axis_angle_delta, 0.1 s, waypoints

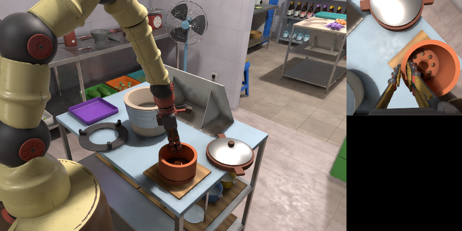R 565 -17 886, 16 -13 -98, -67 -74 -1, 15. Base. Camera -98 -590 1569, 64 57 -52, 67 -74 1

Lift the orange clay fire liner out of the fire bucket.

position: 0.0 0.0 -0.1; rotation: -0.96 0.03 0.27 1.0; gripper: 0.0
base: 0.0 0.0 0.0
